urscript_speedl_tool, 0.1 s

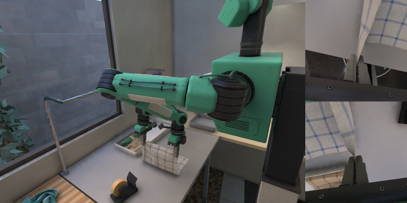R -85 576 870, -6 99 -10, -57 -12 -81, 2. L 94 576 746, -7 99 -11, 57 13 81, 2. Base. Camera 730, -2 34 94, 100 5 0

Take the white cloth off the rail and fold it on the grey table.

speedl(in_tool([0.004, -0.102, 0.060, -0.25, 0.00, 0.01]), a=5) # right
rq_move(255) # right
speedl(in_tool([-0.001, 0.105, 0.046, 0.31, 0.05, 0.01]), a=5) # left
rq_move(255) # left
set_base([0.000, 0.000, 0.00])
